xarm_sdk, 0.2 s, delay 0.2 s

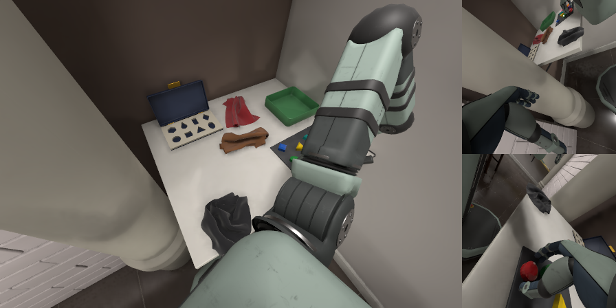R 134 -474 27, 0 1 -100, 62 79 1, 49, tips 13 9 105, 20 71 106, 5 70 105, -9 34 55. L 269 328 165, 1 0 -100, -58 82 -1, 81, tips 13 10 103, 18 -89 104, 3 -90 105, -11 -90 102. Base. Head -46 54. Camera 102 -53 551, 41 -42 -81, -72 -70 0
right.set_servo_cartesian([134.0, -473.9, 26.5, 179.6, -0.1, 142.0])
right.set_gripper_position(522)
right.move_thumb(12.9, 8.6, 104.7)
right.move_index(19.6, 71.0, 105.5)
right.move_middle(5.3, 70.3, 105.3)
right.move_ring(-8.6, 33.9, 55.0)
left.set_servo_cartesian([269.4, 327.9, 164.7, -179.7, 0.2, -144.7])
left.set_gripper_position(850)
left.move_thumb(12.6, 10.3, 103.3)
left.move_index(17.7, -89.0, 104.3)
left.move_middle(3.4, -89.5, 105.3)
left.move_ring(-10.5, -90.1, 102.1)
base.move(0.0, 0.0, 0.0)
head.move(-45.7, 54.3)

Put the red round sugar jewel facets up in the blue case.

right.set_servo_cartesian([134.1, -474.2, 24.0, 179.7, -0.1, 142.0])
right.set_gripper_position(523)
right.move_thumb(12.8, 9.1, 104.7)
right.move_index(19.5, 71.2, 105.5)
right.move_ring(-8.6, 33.9, 54.9)
left.set_servo_cartesian([269.4, 328.1, 164.7, -179.6, 0.2, -144.7])
base.move(-0.2, -0.1, 0.0)
